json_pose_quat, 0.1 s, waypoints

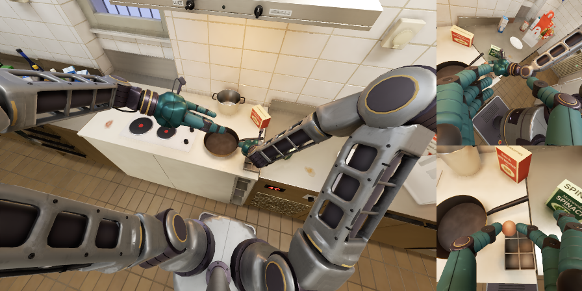R 651 -42 1025, 67 5 -74, -1 -100 -7, 34, tips 0 -33 231, 37 125 232, 0 29 234, -37 125 232. L 458 159 1384, 31 -78 -54, -63 -60 49, 92, tips 0 62 232, 37 -59 235, 0 -59 235, -37 -59 235. Camera 44 22 1879, 54 15 -83, 27 -96 0
{"right": {"position": [0.651, -0.042, 1.025], "rotation": [0.032, -0.933, 0.020, -0.357], "gripper": 0.034, "thumb": [0.000, -0.033, 0.231], "index": [0.037, 0.125, 0.232], "middle": [0.000, 0.029, 0.234], "ring": [-0.037, 0.125, 0.232]}, "left": {"position": [0.458, 0.159, 1.384], "rotation": [0.377, 0.844, -0.242, 0.294], "gripper": 0.092, "thumb": [0.000, 0.062, 0.232], "index": [0.037, -0.059, 0.235], "middle": [0.000, -0.059, 0.235], "ring": [-0.037, -0.059, 0.235]}}

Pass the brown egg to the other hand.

{"right": {"position": [0.645, -0.041, 1.064], "rotation": [0.119, -0.942, 0.070, -0.307], "gripper": 0.019, "thumb": [0.000, -0.026, 0.229], "index": [0.037, 0.124, 0.232], "middle": [0.000, 0.020, 0.231]}, "left": {"position": [0.458, 0.159, 1.383], "rotation": [0.374, 0.847, -0.239, 0.294], "thumb": [0.000, 0.061, 0.232], "index": [0.037, -0.058, 0.235], "middle": [0.000, -0.058, 0.235], "ring": [-0.037, -0.058, 0.235]}}
